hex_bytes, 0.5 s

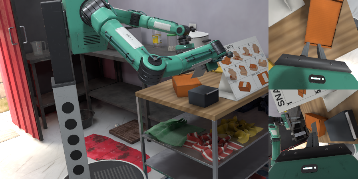R 320 435 1575, -12 57 81, 20 81 -55, 0. L 282 492 1883, 4 95 -32, -100 4 -2, 28. Base. Camera 629, -3 32 95, 100 10 0

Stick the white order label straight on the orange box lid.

701596A9A798BC0AA3FAA8017FA7FE800800800BE7800800800
